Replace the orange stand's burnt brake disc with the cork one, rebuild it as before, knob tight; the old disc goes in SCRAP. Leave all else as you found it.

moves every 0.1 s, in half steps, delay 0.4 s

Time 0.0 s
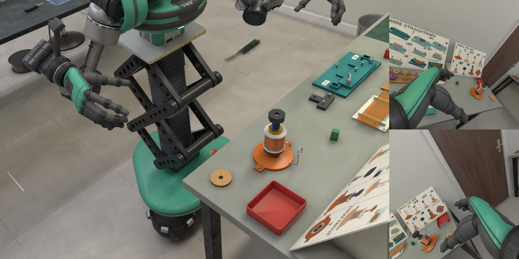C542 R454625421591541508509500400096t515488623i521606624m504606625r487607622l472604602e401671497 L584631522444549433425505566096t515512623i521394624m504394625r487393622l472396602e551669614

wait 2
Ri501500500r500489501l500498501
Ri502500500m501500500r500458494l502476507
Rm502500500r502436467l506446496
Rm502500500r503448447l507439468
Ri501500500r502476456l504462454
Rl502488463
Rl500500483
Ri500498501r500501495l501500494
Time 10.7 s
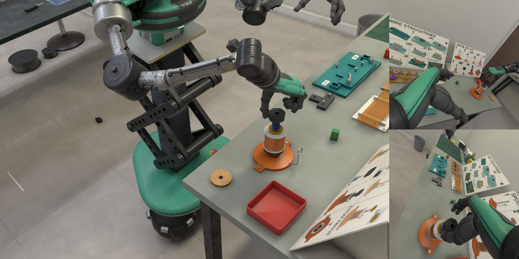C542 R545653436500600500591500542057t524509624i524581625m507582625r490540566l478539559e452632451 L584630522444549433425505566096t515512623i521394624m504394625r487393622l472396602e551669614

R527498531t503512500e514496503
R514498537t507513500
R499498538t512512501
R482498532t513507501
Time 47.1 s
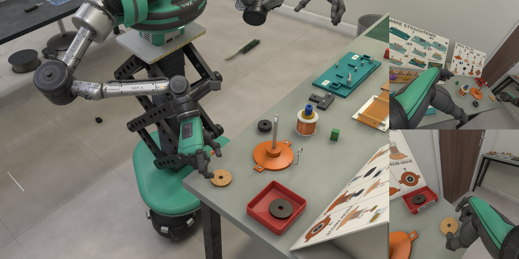C542 R503679416551585484470500405038t515510614i515583615m506544575r490540566l478539560e402639460 L584631522444549433425505566096t515512623i521394624m504394625r487393622l472396602e551670614

Rt500498504i500503504
Rt500497505
Rt500498504
hold
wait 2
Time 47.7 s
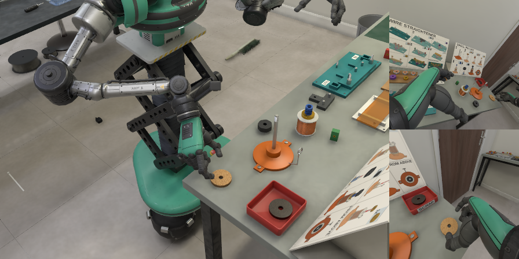C542 R504679416551585484470500405041t515509616i515585618m506544575r490540566l478539560e402639460 L584631522444549433425505566096t515512623i521394624m504394625r487393622l472396602e552670614

R506514500
R511528498
R511532498
R507528498
R504526500
R501522498
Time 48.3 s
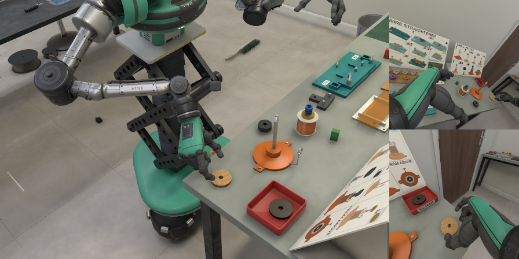C542 R504680416551585484470500405043t515508619i515586619m506544575r490540566l478539560e402640460 L584631522444549433425505566096t515512623i521394624m504394625r487393622l472396602e552670614

R500520500
R500520500
R500512500
Rt499500500
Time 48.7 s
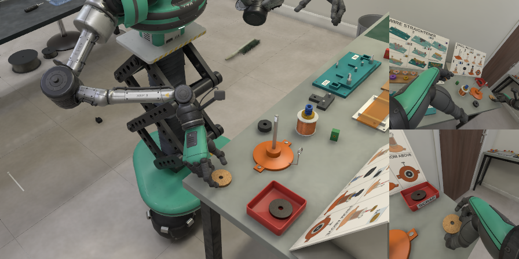C542 R506687416551585484470500405043t515508619i515586619m506544575r490540566l478539560e405644461 L584631522444549433425505566096t515512623i521394624m504394625r487393622l472396602e552670614

Ri499501501
Rt498500500
Rt498502498i499497496
R502512501t499505493i500496493
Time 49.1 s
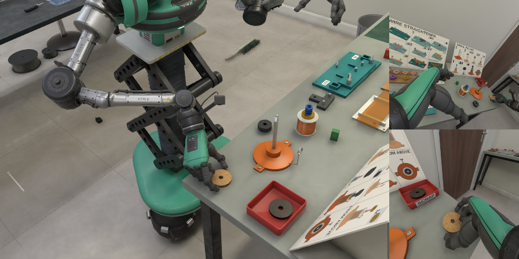C542 R506690416551584484470500405043t516507619i516586619m506544575r490540566l478539560e405645462 L584630522444549433425505566096t515512623i521394624m504394625r487393622l472396602e552669614

R504514500t499505493i500495493e505500498
R505514498t499505493i501496493
R503510497t499505494i500496494
R503508499t499501501i500498501
Rt499504502i500495502m500500498r500500498l501500498
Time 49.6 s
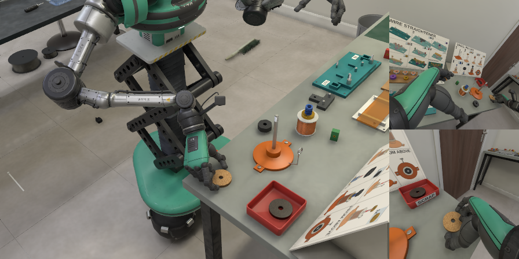C542 R506690416551584484470500405040t517509616i515583616m506544575r490540566l478539560e405645462 L584631522444549433425505566096t515512623i521394624m504394625r487393622l472396602e551670614

Rt499507503i501492502m500500497r500500497
Rt500509501i501491500m500500497l501500497
Rt499509499i501491498m500500497r500500497
R500508500m500500497r500500497l501500498
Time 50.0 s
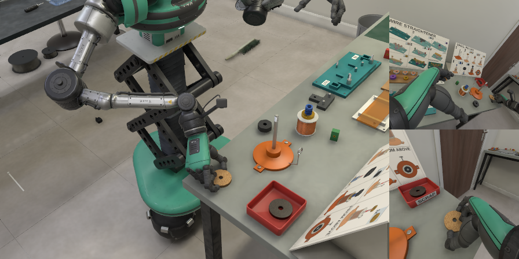C542 R507692415551584484470500405034t516513610i515580610m506544575r490540566l478539560e406646462 L584631522444549433425505566096t515512623i521394624m504394625r487393622l472396602e551669614

Rt499509498m500500497l500500498
Rm500500497r500500497l500500498
R500506500
R500496500m500500497r500501497l500501498
R500484500
R502466501m500500497r500501498l500501498
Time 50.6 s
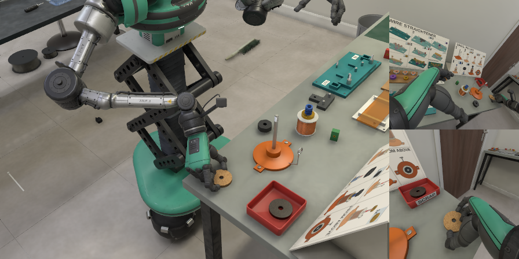C542 R507692415551584484470500405033t517514611i516579611m506544569r490540561l479539555e406645462 L584631522444549433425505566096t515512623i521394624m504394625r487393622l472396602e551669614

R507454505500498500500
R527440514500494500500
R545432523500488500500t501509499m500501498r500501499l500501499
R557426530500486500500
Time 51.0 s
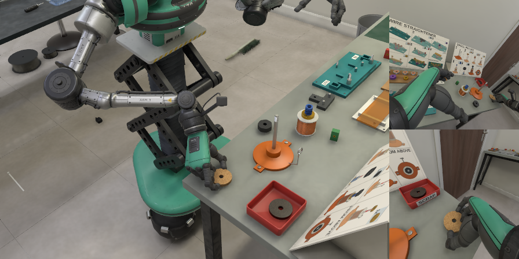C542 R507690415551585484470500405033t515514611i516579611m506544566r490541558l478540553e406645461 L584631522444549433425505566096t515512623i521394624m504394625r487393622l472396602e551670614

R561424531500486500500
R562422534500486500500r499502499e559500484
R560424533500484500500
R560424533500484500500
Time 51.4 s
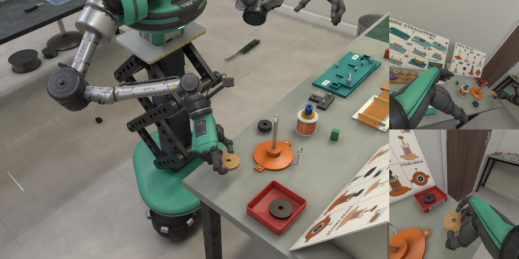C542 R514677419552585487476500403033t515514611i516579611m506545563r490541557l478541552e409644459 L584631522444549433425505566096t515512623i521394624m504394625r487393622l472396602e551669614

R563428532500486500500
R567440533500484500500
R566462535500482500500
R550494527500486500500
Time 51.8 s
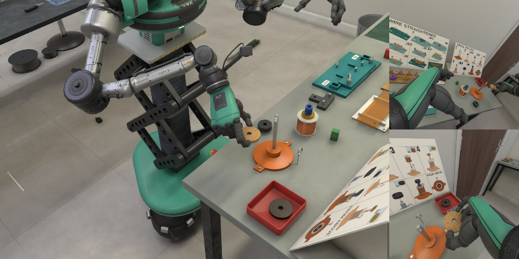C542 R527660426552585493486500401033t515514611i516579611m506545562r490543556l478542551e421645456 L584631522444549433425505566096t515512623i521394624m504394625r487393622l472396602e551669614

R530518517
R512520507499496497500
hold
R498500499
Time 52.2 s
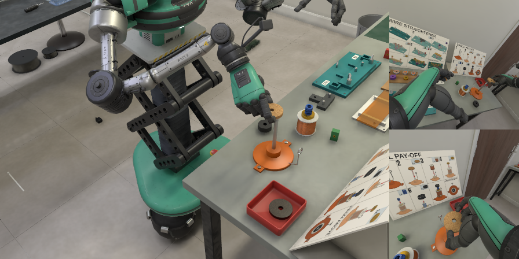C542 R541650433553585499498500400033t515514611i516579611m506545562r490543556l478542551e437645454 L585631522444549433425505566096t515512623i521394624m504394625r487393622l472396602e551669614

hold
hold
R499506502e497496497
R499512504
